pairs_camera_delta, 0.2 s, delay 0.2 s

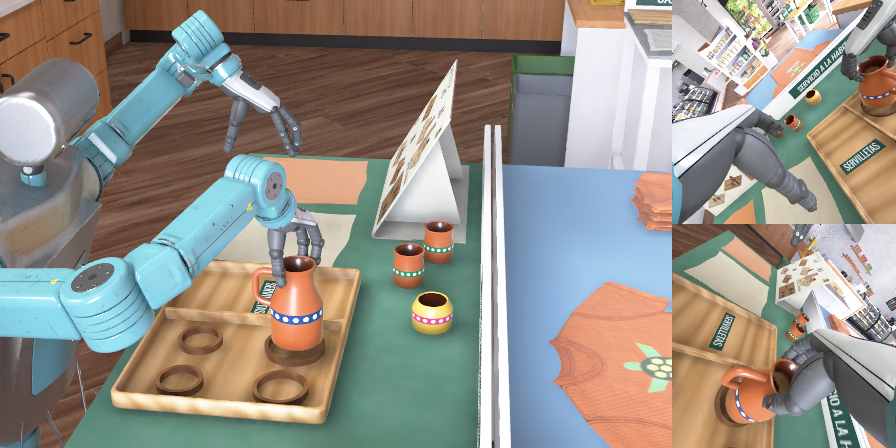R -66 74 1502, 1 90 43, 55 -36 75, 45, tips 15 14 124, 21 72 125, 4 75 126. L -134 -135 1685, 1 90 43, -99 -5 14, 96, tips 15 12 123, 21 -106 124, 4 -106 125. Base. Camera 866, -1 -90 -43

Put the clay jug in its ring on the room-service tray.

R: position x=-2 y=+2 z=+2 grip=-15 thumb thumb_x=+2 thumb_y=+34 thumb_z=-9 index index_x=-1 index_y=-22 index_z=-7 middle middle_x=+1 middle_y=-15 middle_z=-4 | L: position x=+0 y=+0 z=+0 | base forward=+0 left=+0 turn_left=+0.0
